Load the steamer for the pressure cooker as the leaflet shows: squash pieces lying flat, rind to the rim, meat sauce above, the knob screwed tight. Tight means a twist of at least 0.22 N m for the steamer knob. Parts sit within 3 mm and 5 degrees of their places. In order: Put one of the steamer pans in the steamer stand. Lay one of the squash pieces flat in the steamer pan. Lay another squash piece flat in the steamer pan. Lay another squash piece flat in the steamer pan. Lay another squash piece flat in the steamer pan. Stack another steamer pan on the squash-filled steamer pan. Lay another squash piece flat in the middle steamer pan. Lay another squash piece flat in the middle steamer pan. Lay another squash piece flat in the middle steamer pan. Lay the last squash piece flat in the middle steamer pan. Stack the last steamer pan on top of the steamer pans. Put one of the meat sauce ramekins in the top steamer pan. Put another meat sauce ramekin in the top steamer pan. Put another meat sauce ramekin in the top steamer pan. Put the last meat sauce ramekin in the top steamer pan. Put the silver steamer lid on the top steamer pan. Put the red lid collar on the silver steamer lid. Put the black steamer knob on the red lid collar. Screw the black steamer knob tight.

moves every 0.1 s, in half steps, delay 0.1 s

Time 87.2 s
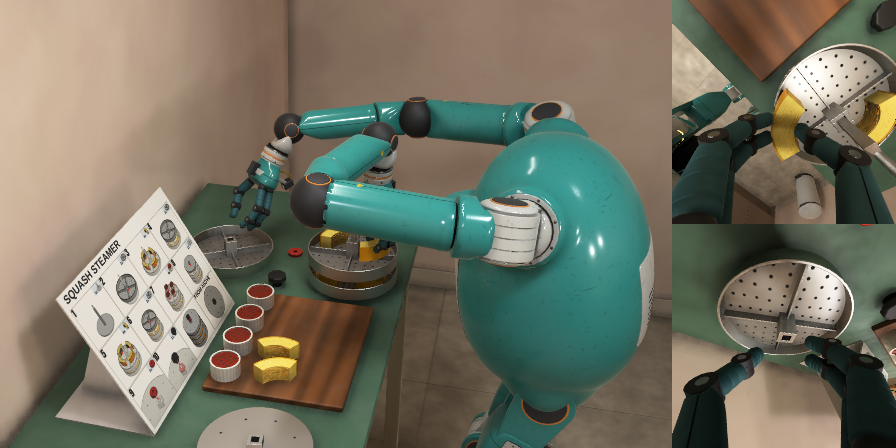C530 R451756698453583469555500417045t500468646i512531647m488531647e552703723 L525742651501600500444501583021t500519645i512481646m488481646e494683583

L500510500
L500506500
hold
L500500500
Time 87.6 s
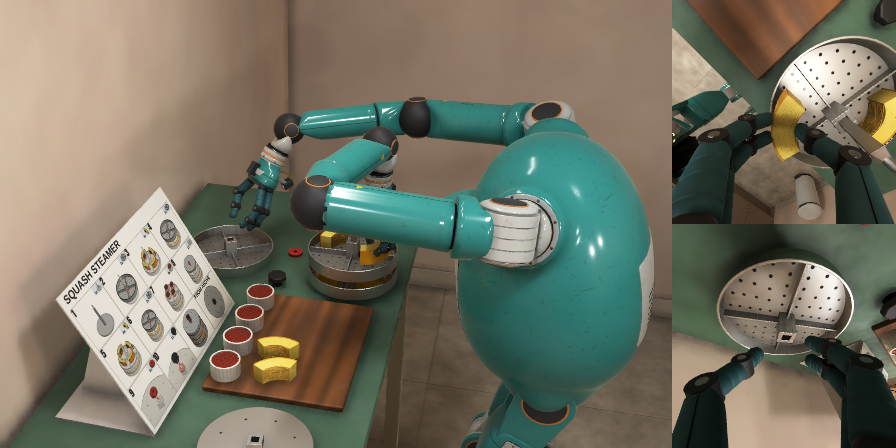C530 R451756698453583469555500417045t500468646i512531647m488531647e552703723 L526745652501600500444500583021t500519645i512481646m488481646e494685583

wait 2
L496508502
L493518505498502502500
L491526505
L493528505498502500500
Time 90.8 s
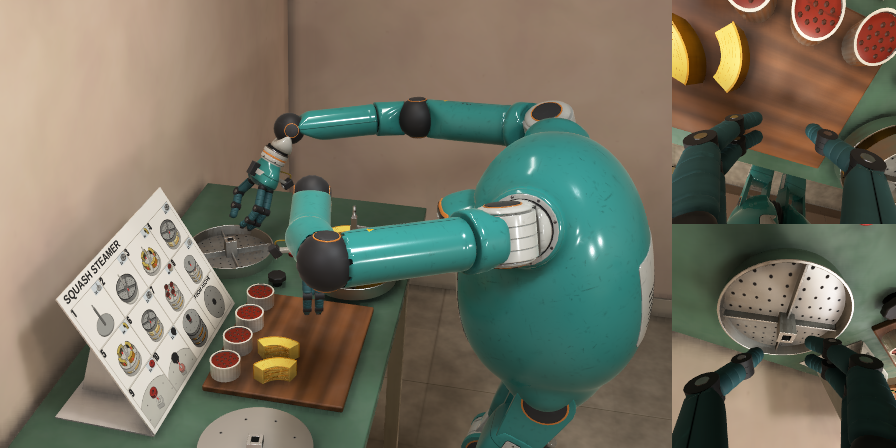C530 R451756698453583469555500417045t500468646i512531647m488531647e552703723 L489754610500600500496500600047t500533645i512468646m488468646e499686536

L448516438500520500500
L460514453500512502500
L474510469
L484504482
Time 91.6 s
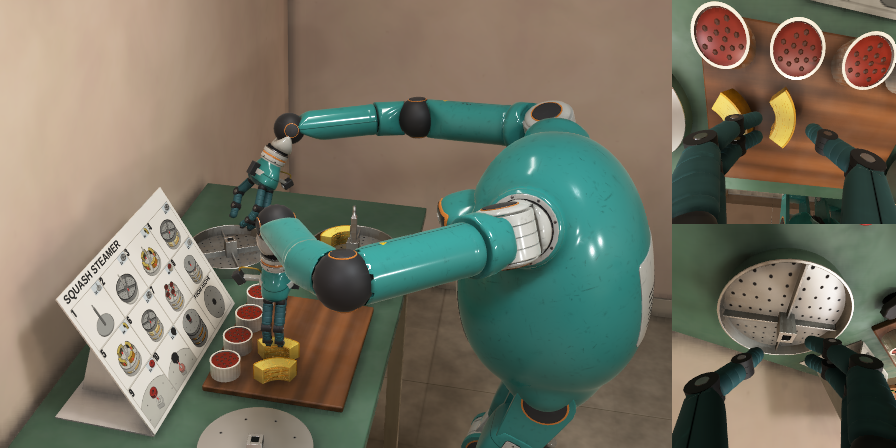C530 R451756698453583469555500417045t500468646i512531647m488531647e552703723 L475758593500600500512500599047t500533645i512468646m488468646e504687525

hold
L502506502498502500500t500495500i500505500m500505500
L502516502
L502524502500502498500t500495500i500505500
L500526500t500495500i500505500m500505500
L500520500t500495500i500505500e499502504
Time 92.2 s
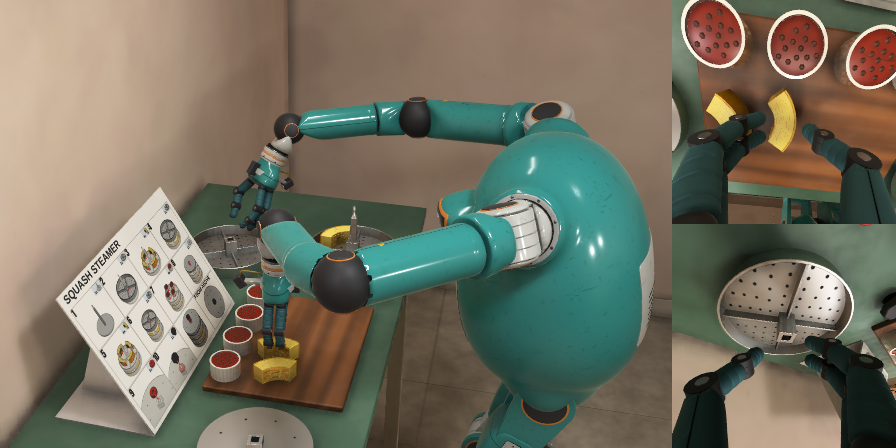C530 R451756698453583469555500417045t500468646i512531647m488531647e552703723 L476761593500600500513500599038t500528645i512473646m488473646e504688526

L500512500t500495500i500505500m500504500
L500504500t500495500i500505500m500504500
Lt500495500i500505500m500504500
Lt500501500i500499500m500504500
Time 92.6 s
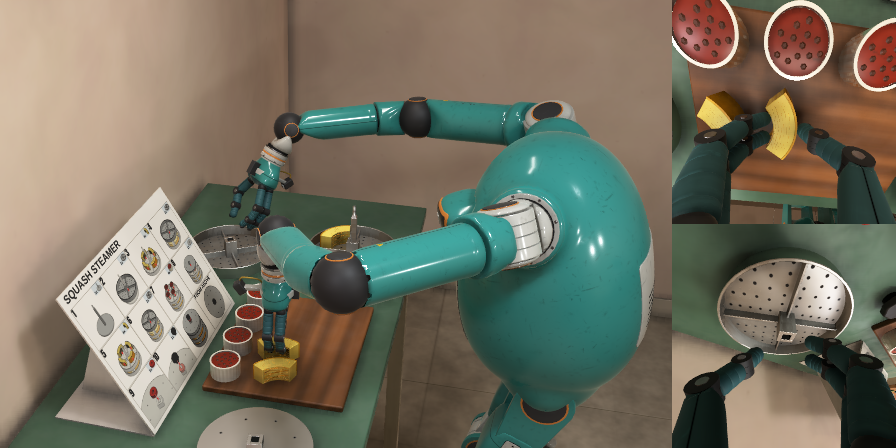C530 R451756698453583469555500417045t500468646i512531647m488531647e552703723 L476764593500600500514500599028t500523645i512478647m488477646e504689526

Lt500498500i500501500m500501500
Lt500493498i500505499m500503499
Lt500489497i500508498m500506498
Lt500492497i500506498m500505498
Lt500492497i500507498m500506498
L500498500t500492497
L500488500t500491497
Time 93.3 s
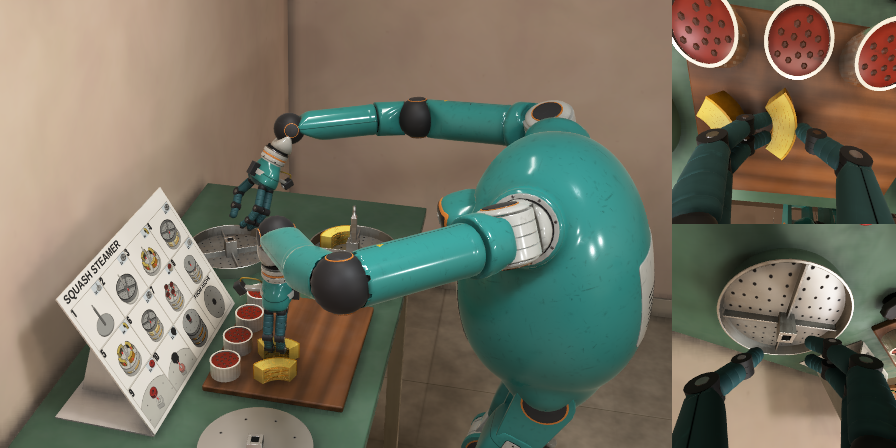C530 R451756698453583469555500417045t500468646i512531647m488531647e552703723 L476764593500600500514500599025t500521645i512479647m488479646e504689526

L500470502m500507498
L503448506
L510432513500502500500i500508498
L532432534500506500500t500490497m500508498
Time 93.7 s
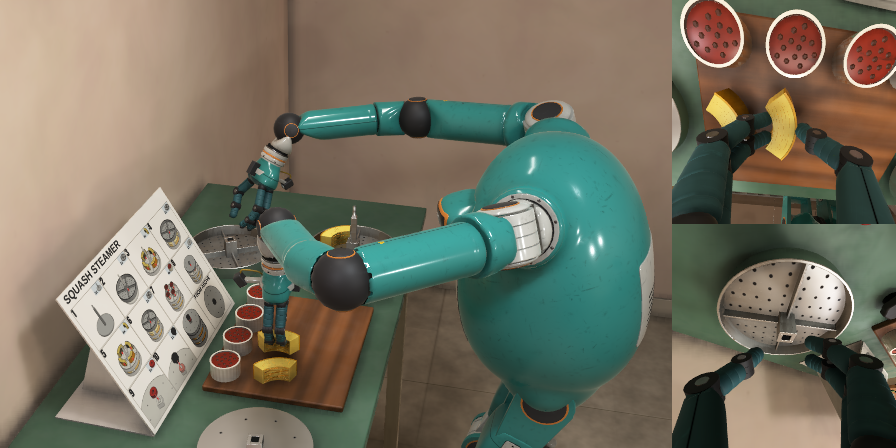C530 R451756698453583469555500417045t500468646i512531647m488531647e552703723 L476758594500600500514500599024t500521645i512479647m488479646e504686526

L556444558500514500500t500489496i500509497
L572460576500522500500
L583470586500530500500
L588478592500534500500e465494579
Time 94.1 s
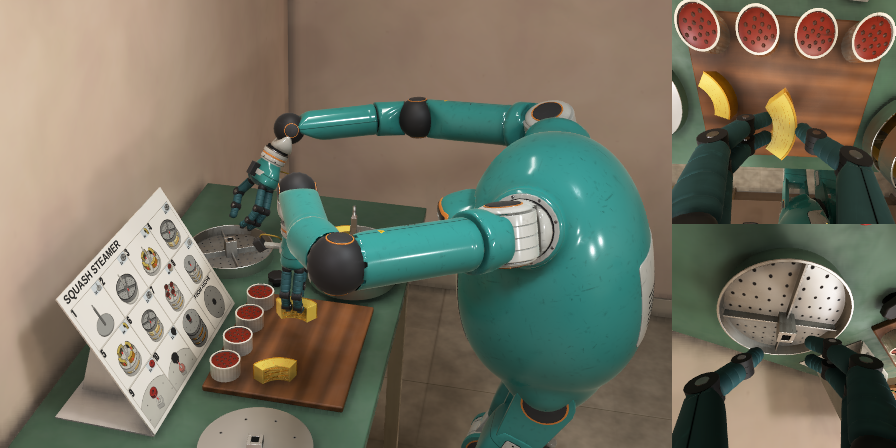C530 R451756698453583469555500417045t500468646i512531647m488531647e552703723 L487746605500600500523500597024t500521645i512480647m488479646e501682531

L588484592500534500500e467494591
L588488592500534500500e470498600
L586488592500534500500e477500610
L585490596500536498500e485500619
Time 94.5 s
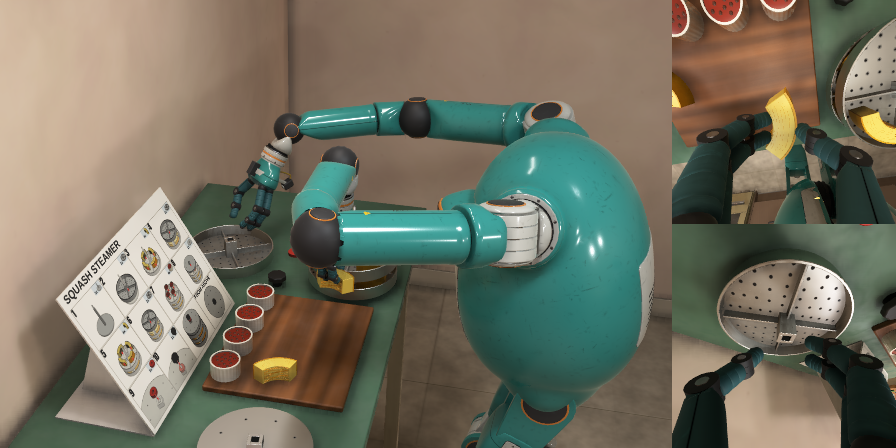C530 R451756698453583469555500417045t500468646i512531647m488531647e552703723 L506742624499600500547501588024t500520645i512480647m488479646e495681551

L581490599500536498500
L575492601500534500500
L566490607502534500500
L546490609502530500500
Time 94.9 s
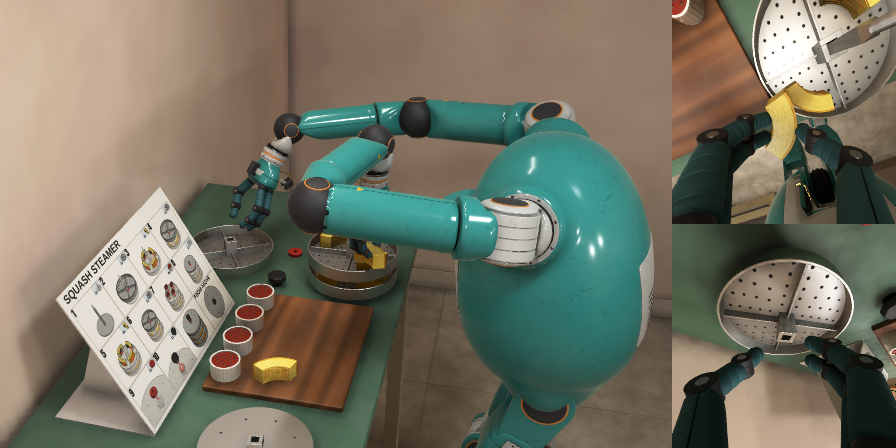C530 R451756698453583469555500417045t500468646i512531647m488531647e552703723 L524740645499600499569501573024t500520645i512480647m488479646e494681578

L527492607502526500500
L506496600502520502500
L491502588502512502500
L486518564
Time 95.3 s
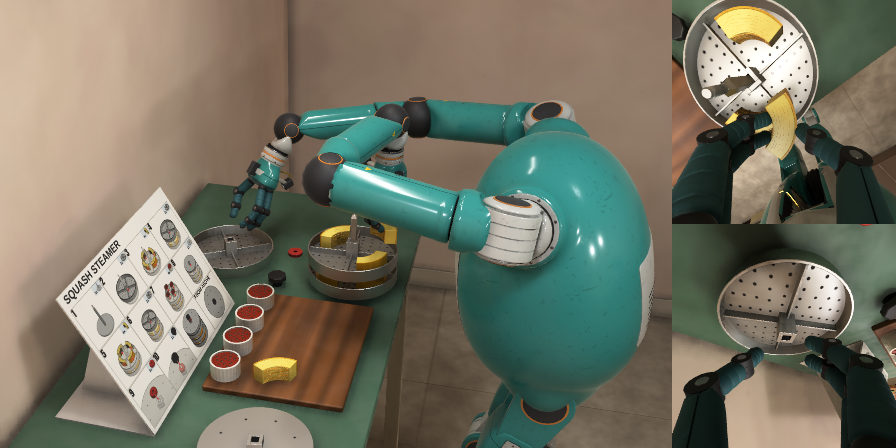C530 R451756698453583469555500417045t500468646i512531647m488531647e552703723 L531739668499600500582501558024t500520645i512480647m488479646e500681601

L489530540502502500500
L494528517
L497520504
L500512500
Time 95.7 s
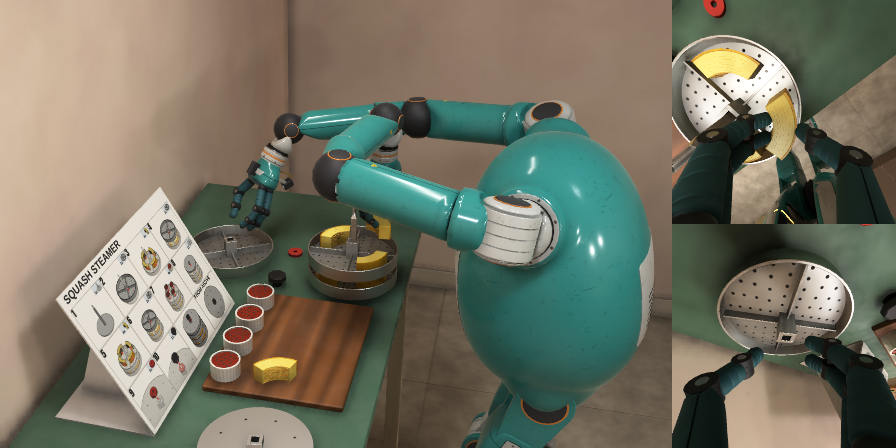C530 R451756698453583469555500417045t500468646i512531647m488531647e552703723 L530743678500600500583500555024t500520645i512480647m488479646e503684608

hold
L500502500
hold
hold
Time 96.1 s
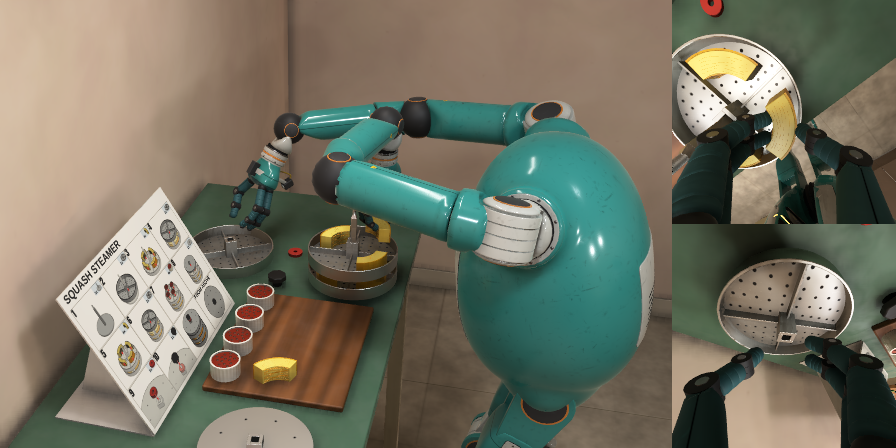C530 R451756698453583469555500417045t500468646i512531647m488531647e552703723 L530745678499600500583500555024t500520645i512480647m488479646e503685608

hold
L500508496
L499518494
L499524494498498498500
L498526496
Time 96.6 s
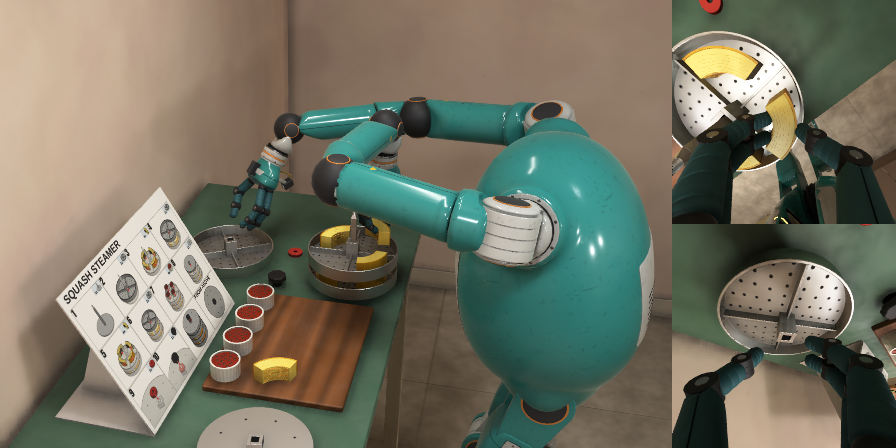C530 R451756698453583469555500417045t500468646i512531647m488531647e552703723 L529747678499600500583500555024t500520645i512480647m488479646e503686607

L500522498
L500518498
L500512498
L500506500
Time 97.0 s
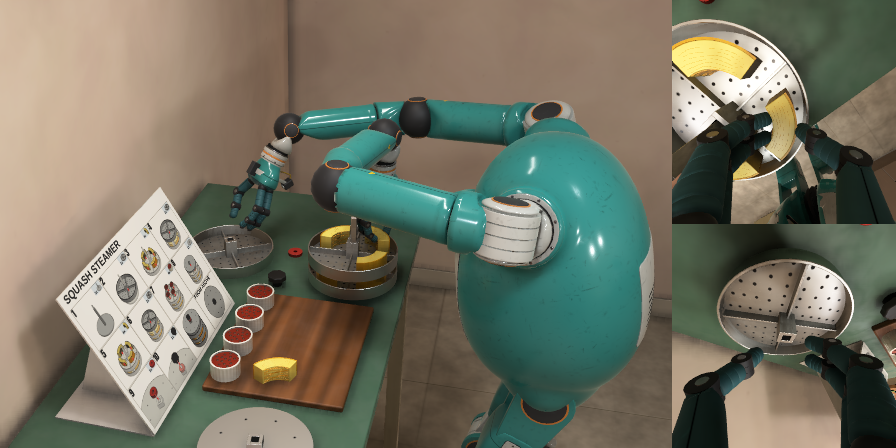C530 R451756698453583469555500417045t500468646i512531647m488531647e552703723 L529752677500600499583500556024t500520645i512480647m488479646e503689607

hold
L500500500
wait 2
Lt500495499i500504499m500504499
L500498500t500501500i500501500m500501500
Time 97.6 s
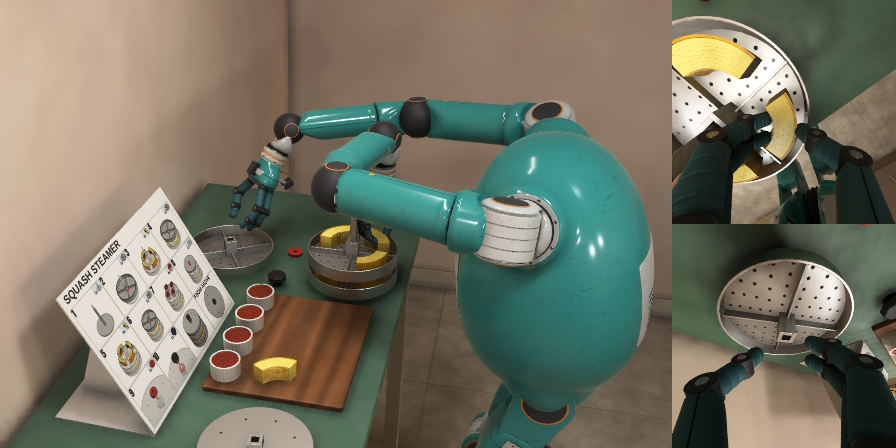C530 R451756698453583469555500417045t500468646i512531647m488531647e552703723 L529753677500600499583500556024t500521645i512480647m488479646e503690607

L500496500t500501500i500499500m500498500
L500492500t500502500i500497500m500497500
L502482502t500503500i500496500m500496500
L506472501t500508500i500492500m500492500
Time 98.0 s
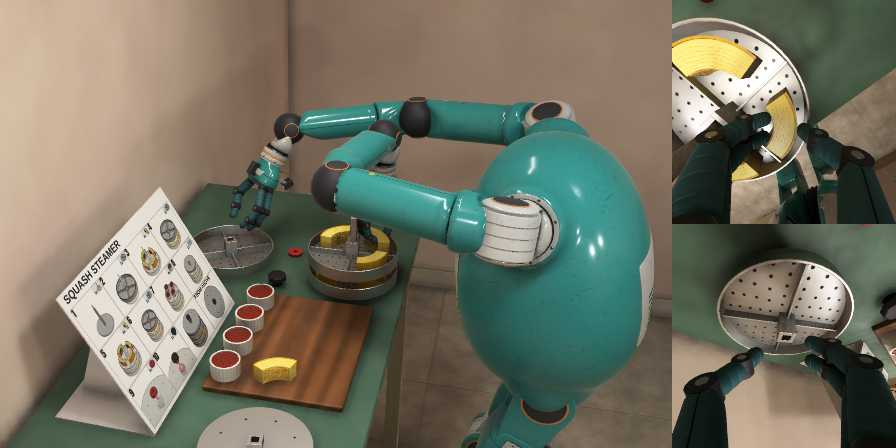C530 R451756698453583469555500417045t500468646i512531647m488531647e552703723 L529752677500600499583500556029t500523646i512477647m488477647e503689607

L513464490t500509500i500491500m500492500
L519462473500498500500
L529472442500492500500
L536488415500486498500
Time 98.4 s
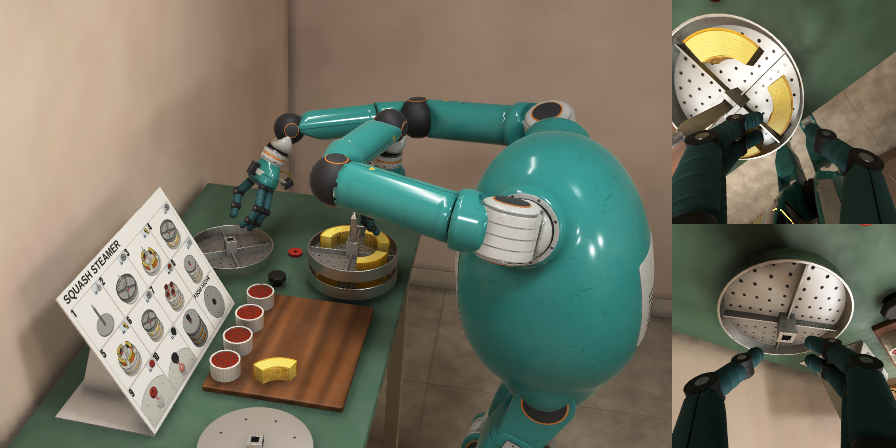C530 R451756698453583469555500417045t500468646i512531647m488531647e552703723 L532744673500600500582500557046t500532646i512469647m488469647e502685606

L532504399500480498500t500501500
L519510395498474498500
L492514390498466498500
L466518387498462498500e475500384
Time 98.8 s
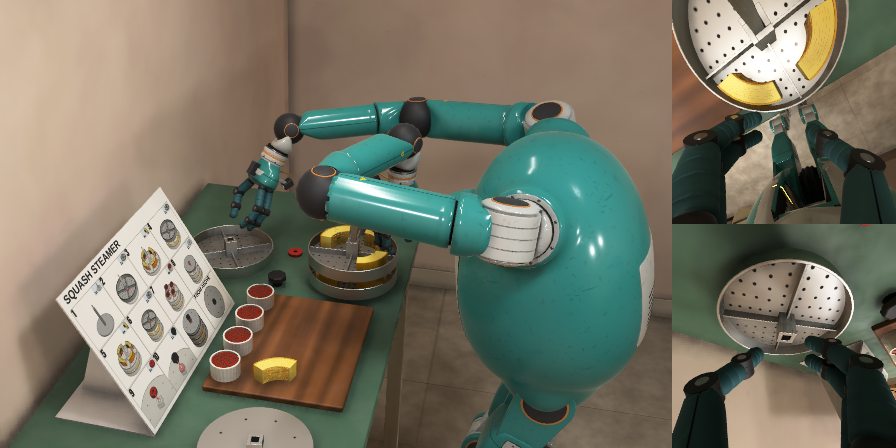C530 R451756698453583469555500417045t500468646i512531647m488531647e552703723 L537744651500600500572500570048t500533646i512468647m488468647e496684592

L446520388498460498500
L435518395500462498500
L427516402500462500500
L424516405498462500500
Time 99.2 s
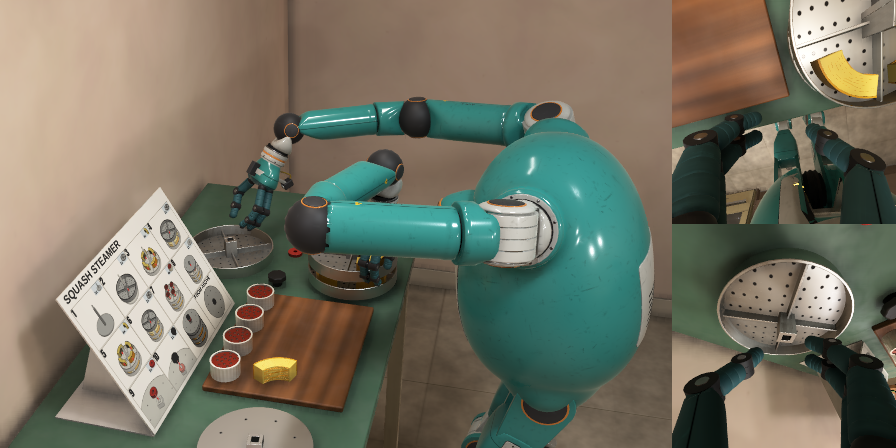C530 R451756698453583469555500417045t500468646i512531647m488531647e552703724 L524749628500600500548499588048t500533646i512468647m488468647e492685564

L420518409498462500500
L416518410500460500500
L414516412500460500500
L412516412498462502500e544484418
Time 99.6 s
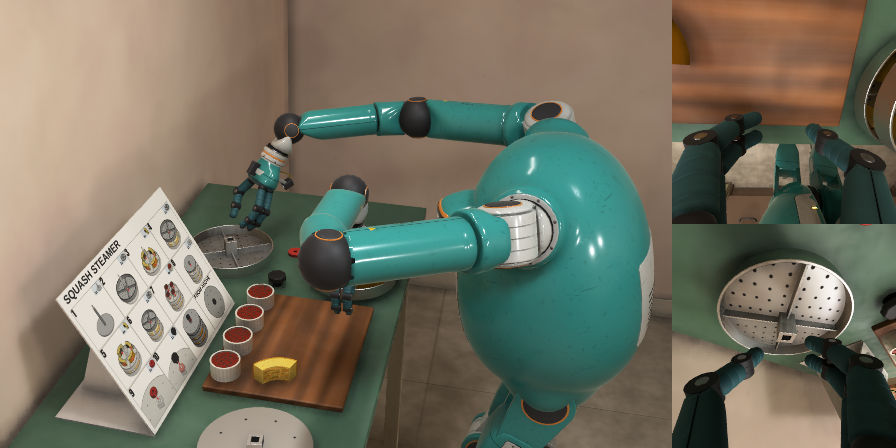C530 R451756698453583469555500417045t500468646i512531647m488531647e552703724 L506752608501600500520499598048t500533646i512468647m488468647e499685537

L412518412498464502500e544484430
L413518414500466502500e541488440
L422516421500472500500
L429514428498480500500
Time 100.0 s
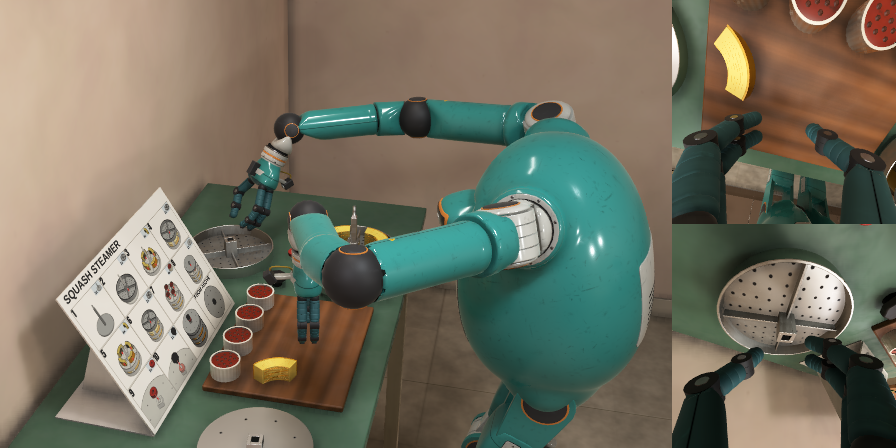C530 R451756698453583469555500417045t500468646i512531647m488531647e552703723 L488756590500600500494500600048t500533646i512468647m488468647e508682521

L440510443498488502500
L456508455
L472506471
L484502484
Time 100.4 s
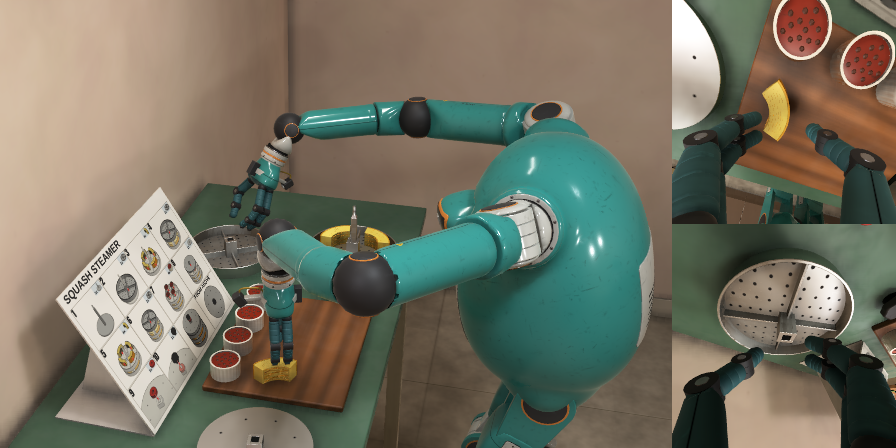C530 R451756698453583469555500417045t500468646i512531647m488531647e552703724 L476758578500600500486500599048t500533646i512468647m488468647e512682515

L491502491500498500500
hold
hold
L500500500
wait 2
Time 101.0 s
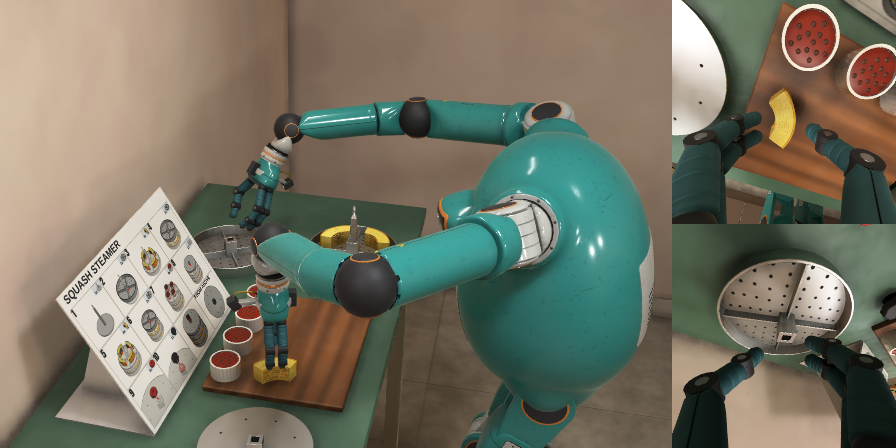C530 R451756698453583469555500417045t500468646i512531647m488531647e552703724 L474758577500600500486500599048t500533646i512468647m488468647e512682515

L500506502t500495500i500505500m500505500
L502512504
L502522502t500495500i500505500m500505500
L502526500t500494500i500506500m500505500
L500522500t500494500i500506500m500505500
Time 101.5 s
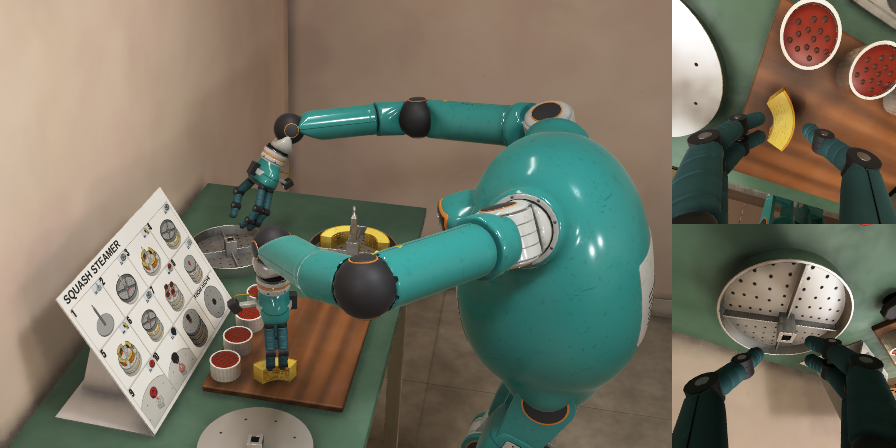C530 R451756698453583469555500417045t500468646i512531647m488531647e552703724 L475761577500600500486500599039t500528646i512472647m488473647e512683515

L500512500t500494500i500506500m500505500
Lt500494500i500506500m500505500
Lt500494500i500506500m500505500
Lt500499500i500501500m500501500
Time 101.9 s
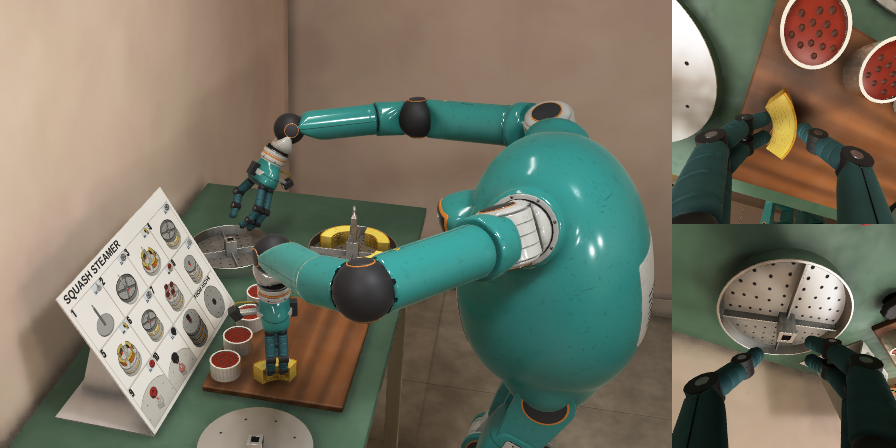C530 R451756698453583469555500417045t500468646i512531647m488531647e552703724 L475764577500600500485500599026t500522646i512478647m488478647e511684515

Lt500495498i500504498m500503499
L500502500t500491496i500507497m500506498
Lt500488495i500510497m500509497
Li500509497
hold
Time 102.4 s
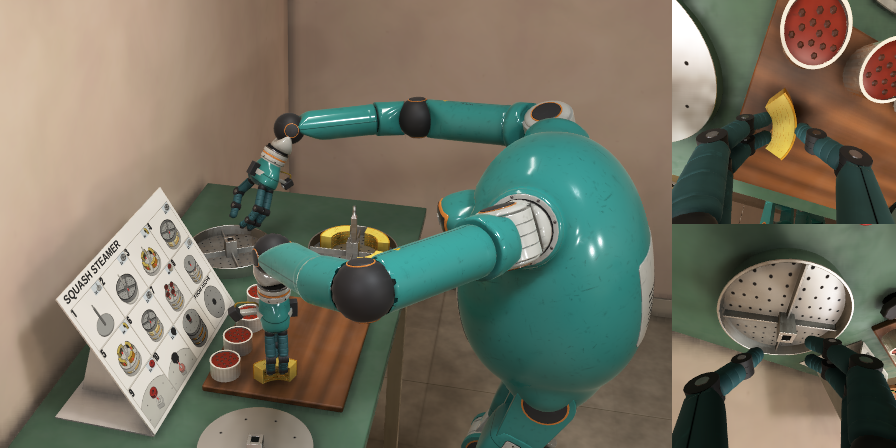C530 R451756698453583469555500417045t500468646i512531647m488531647e552703724 L475764577500600500485500599024t500520645i512479647m488479647e511684515

L500498502
L500486502
L501474508
L508464529500492502500
L515460555498482500500
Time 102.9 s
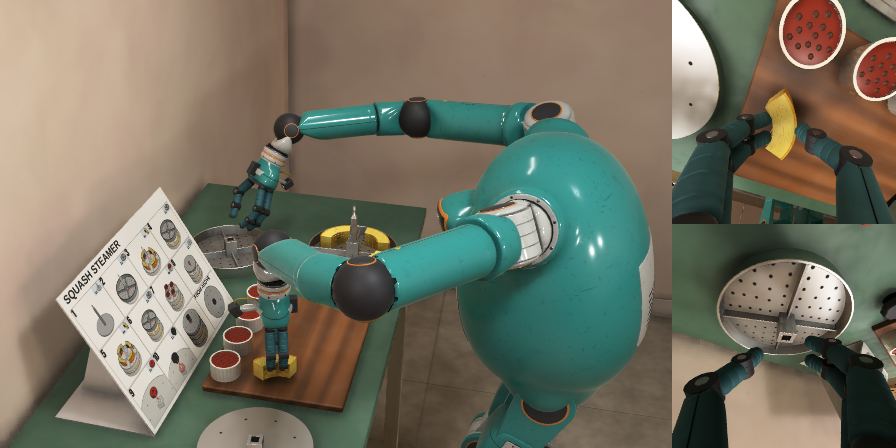C530 R451756698453583469555500417045t500468646i512531647m488531647e552703724 L475761578500600500485500599024t500520645i512479647m488479646e512684515

L519462574500464500500
L522470582500444500500e464496551
L524476582500434498500e463496557
L524478580500430498500e465498559
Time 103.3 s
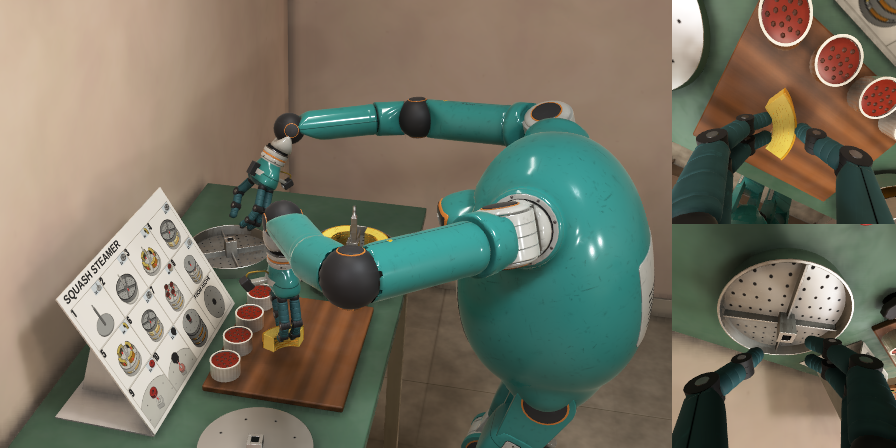C530 R451756698453583469555500417045t500468646i512531647m488531647e552703724 L479754592499600500460500592024t500520645i512479647m488479646e506683523

L522478578500428498500
L522480578500428500500
L522482578500428500500
L522482578500430500500
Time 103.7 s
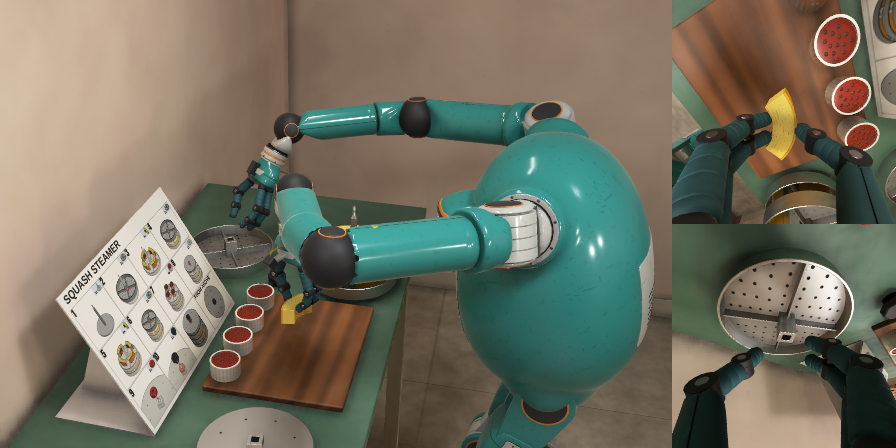C530 R451756698453583469555500417045t500468646i512531647m488531647e552703723 L484749609500600499420501560024t500520645i512479647m488479646e499683537

L522480578502430500500
L522482578502428500500
L522482578502428500500e487488572
L522482578502430498500
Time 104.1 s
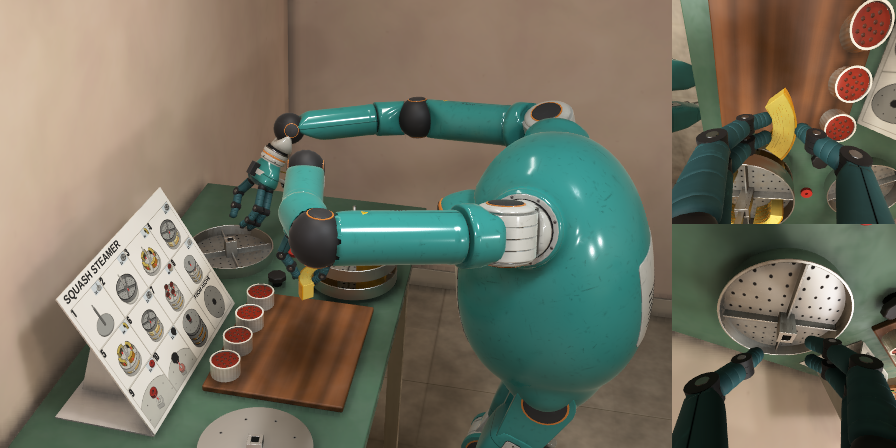C530 R451756698453583469555500417045t500468646i512531647m488531647e552703723 L489745626501600500401501511024t500520645i512479647m488479646e494683552

L522482580502430498500
L522486580500434500500
L522488580500448500500
L522492576500464500500
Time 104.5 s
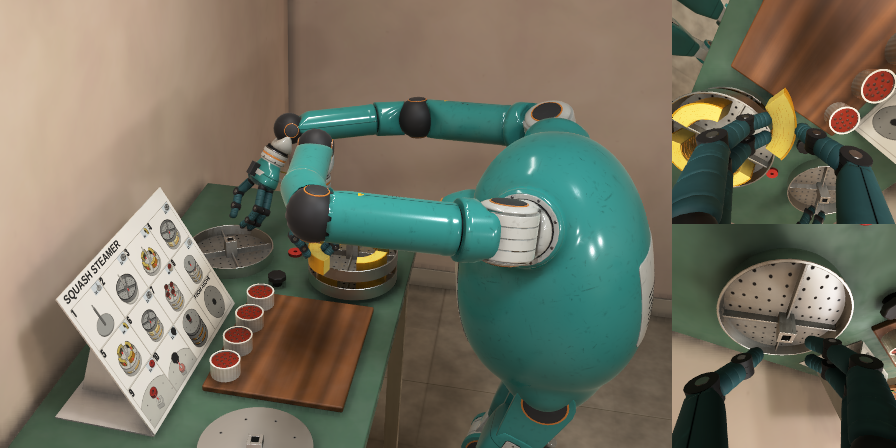C530 R451756698453583469555500417045t500468646i512531647m488531647e552703723 L495742643501600500408501461024t500520645i512479647m488479646e493680568

L518504562502480500500
L513516543502492502500
L507520521
L501518508500500500500
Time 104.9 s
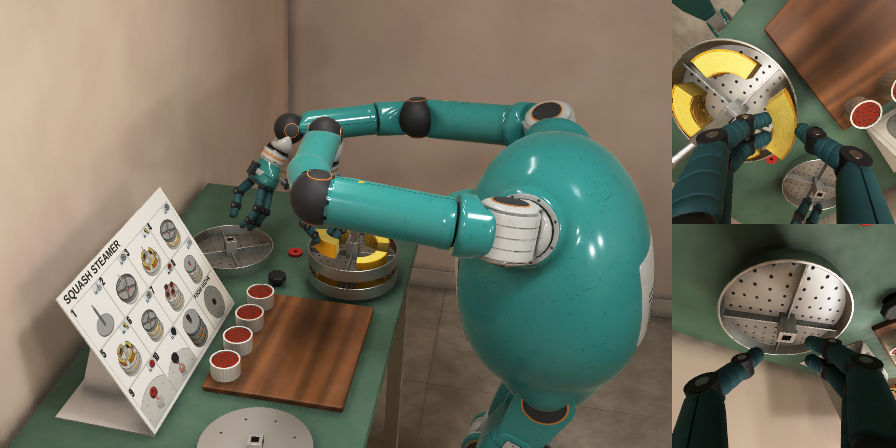C530 R451756698453583469555500417045t500468646i512531647m488531647e552703723 L499742657501600501417501445024t500520645i512479647m488479646e494681581

L500512500
hold
hold
hold
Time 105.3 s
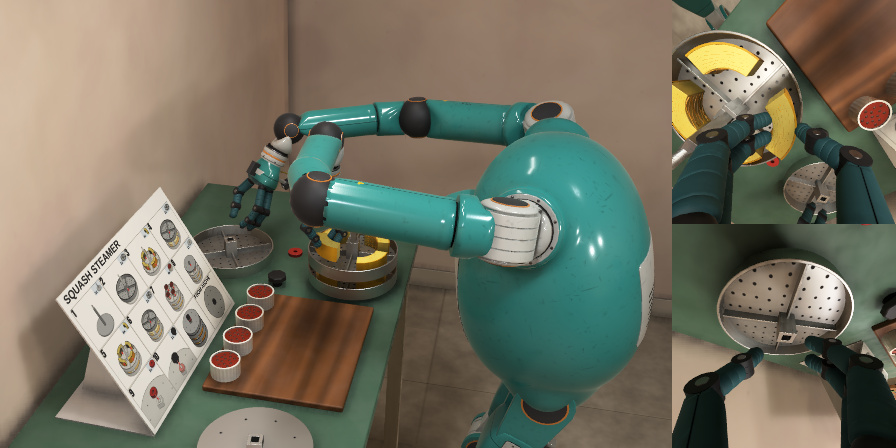C530 R451756698453583469555500417045t500468646i512531647m488531647e552703723 L499745657501600501417501445024t500520645i512479647m488479646e494683583

hold
L502510500
L504520501500498500500
L504526501
L504526500
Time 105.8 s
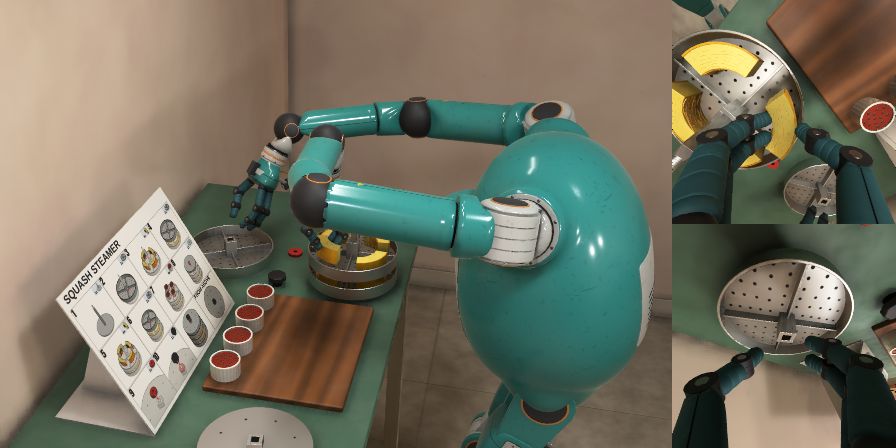C530 R451756698453583469555500417045t500468646i512531647m488531647e552703723 L499747658501600501417501444024t500520645i512479647m488479646e494684583

L504522500
L502516502
L500512500
L500508500
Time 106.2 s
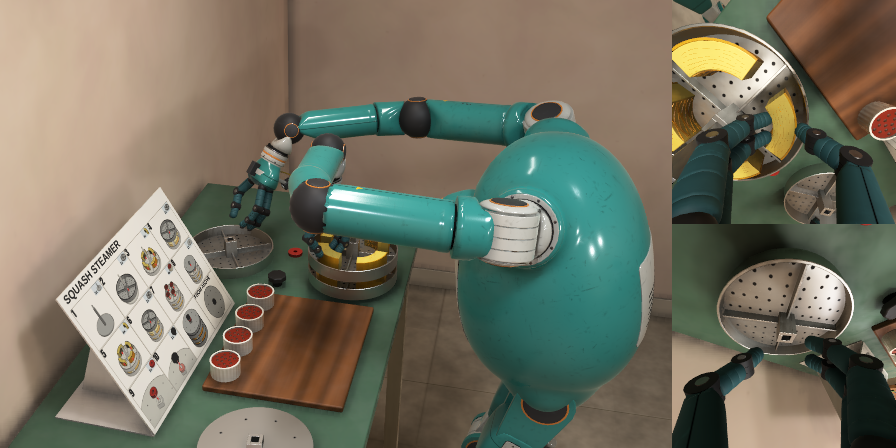C530 R451756698453583469555500417045t500468646i512531647m488531647e552703723 L500752658501600501417501444024t500520645i512479647m488479646e494686583

hold
hold
R500492500 Lt500495499i500505499m500505499
R500484500500502500500 L500498500t500499500i500501500m500501500
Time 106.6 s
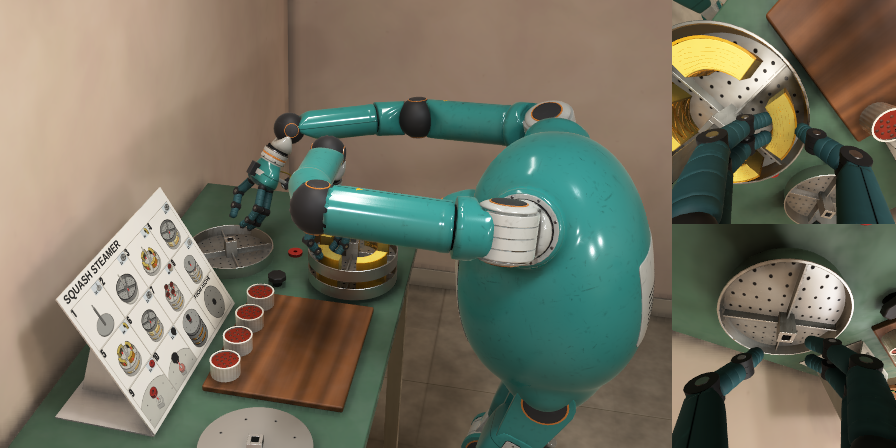C530 R451756698453583469555500417045t500468646i512531647m488531647e552703723 L500753658501600501417501444024t500520645i512479646m488479646e494687583

R496484497500504500500 L500496500t500501500i500498500m500498500
R493494493500508500500 L498494500t500502500i500497500m500497500
R488508487500518500500e493492495 L498488498t500503500i500496500m500496500
R484520484500528500500 L496480497t500509500i500493500m500492500
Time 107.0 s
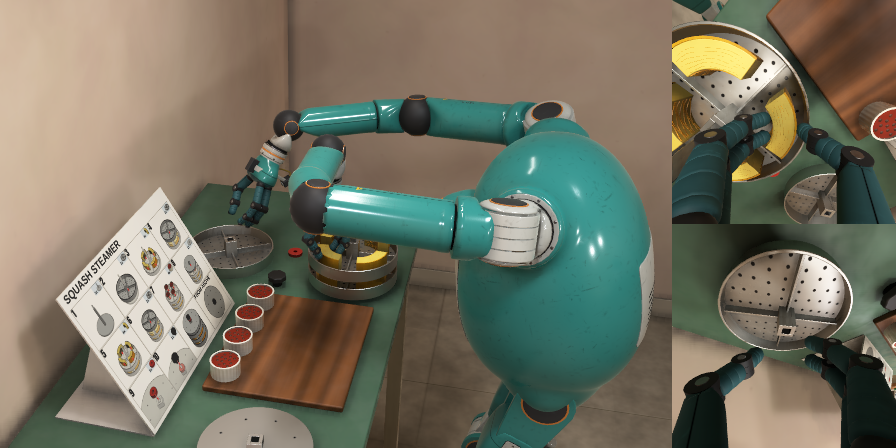C530 R450754697452583471551500414045t500468646i512531647m488531647e552702723 L500752658501600501417501444029t500523646i512477647m488477647e494686583

R484526482500530500500 L494468497i500493500
R486524484500524500500 L491456495
R489518491500516500500 L491454495t500503500
R493514495500508500500 L493464495
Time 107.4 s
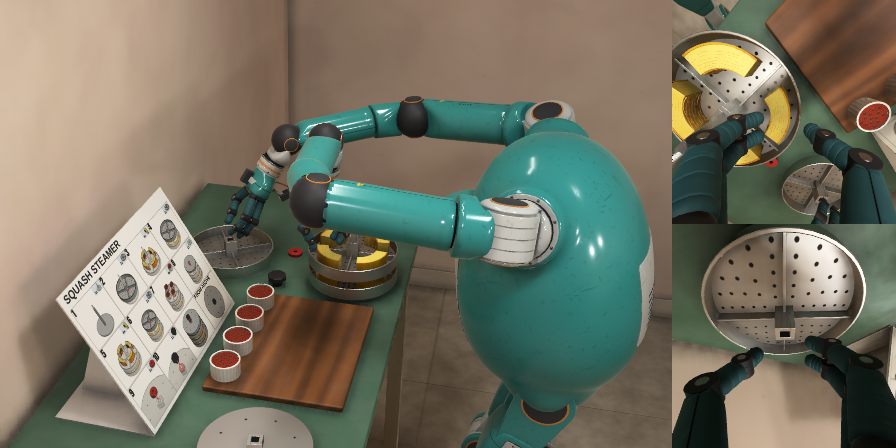C530 R446759694447583481533500406045t500468646i512531647m488531647e550701720 L498744657501600501417501444044t500531646i512470647m488470647e494683582

R498508496500504500500 L496476499
R498504498 L498484498
hold
L500498500
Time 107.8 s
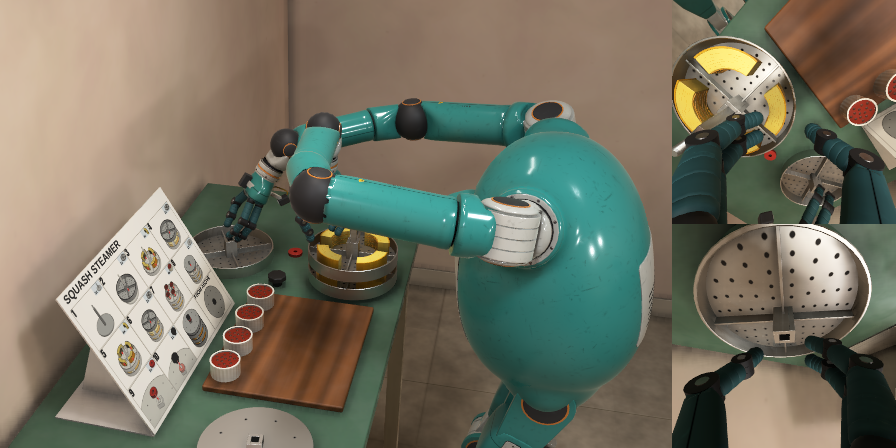C530 R446761693447583483531500405045t500468646i512531647m488531647e549702719 L498739656501600501417501444045t500532646i512469647m488469647e494680581

hold
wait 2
R500514500t500506500i500495500m500494500
R500528500
R502534500t500506500i500495500m500494500
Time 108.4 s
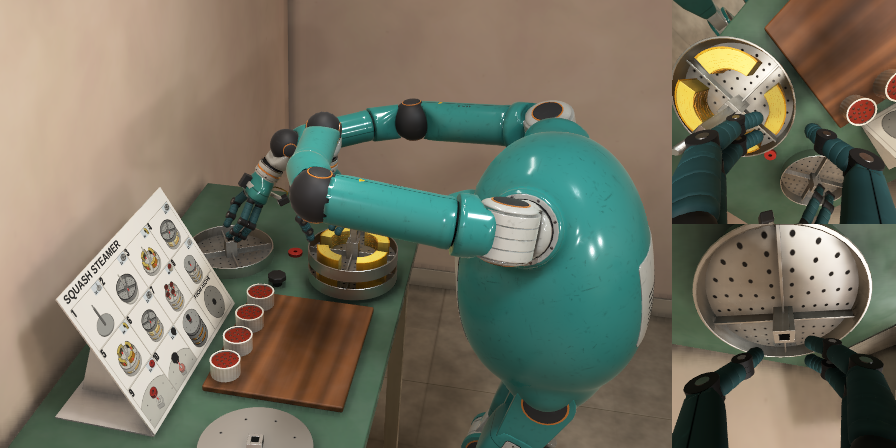C530 R445761693447583483531500405043t500470646i512530647m488530647e549703718 L498739656501600501417501444045t500532646i512469647m488469647e494680581

R500530500t500506500i500495500m500494500
R500522500t500506500i500495500m500494500
R500512500t500506500i500495500m500494500
Rt500506500i500495500m500494500
